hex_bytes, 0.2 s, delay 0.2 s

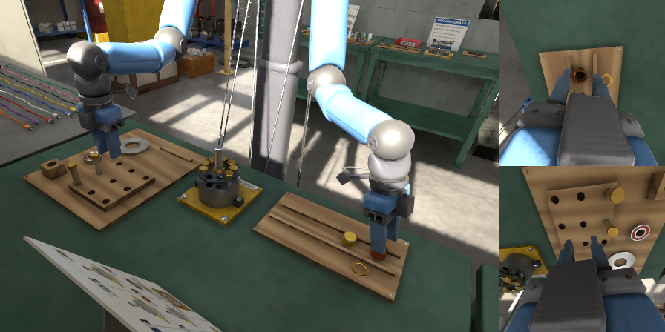R -333 407 660, 1 100 0, -88 1 48, 34. L 311 466 447, 17 97 -19, -74 0 -67, 44. Base. Camera 516, 3 55 83, 100 -5 0

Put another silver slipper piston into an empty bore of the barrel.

8278C881C80E7FE81EA4A80080080080080080085E800800800
